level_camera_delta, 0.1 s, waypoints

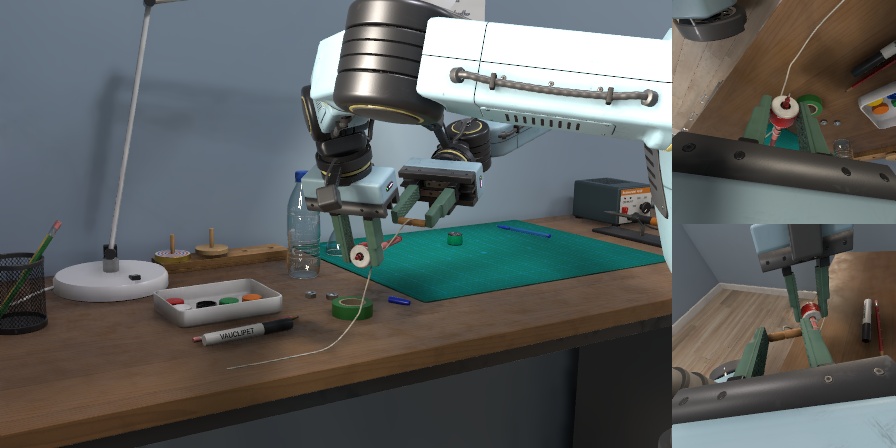R 109 213 1135, -46 36 -81, -87 -1 49, 39. L 37 256 1091, 18 93 32, -87 0 49, 30. Camera 382, 0 20 98, 100 -1 0

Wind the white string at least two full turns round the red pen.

R421509543499501498494 L499500500500500500493
